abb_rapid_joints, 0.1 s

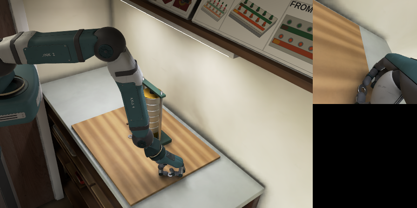R joints 20 74 96 -27 0, 583 -173 8, 0 0 -100, 94 -34 0, 11, tips 17 25 107, 18 57 108, 6 44 74. Torso joints 876. Base. Camera 242 -935 928, 27 77 -57, 95 -31 3
MoveAbsJ [19.9,73.8,95.9,-26.8,-0.1], vmax, fine, tool0;
g_MoveTo 10.7;
Set_thumb [17.4,24.8,106.7];
Set_index [18.4,57.3,108.2];
Set_middle [6.3,43.7,73.9];
Set_torso [876.1];
Set_base [0.0,0.0,0.0];

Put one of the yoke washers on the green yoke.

MoveAbsJ [19.9,74.0,95.8,-26.7,-0.1], vmax, fine, tool0;
g_MoveTo 5.9;
Set_thumb [17.3,29.4,105.2];
Set_index [18.9,55.4,106.6];
Set_middle [6.3,43.7,71.9];
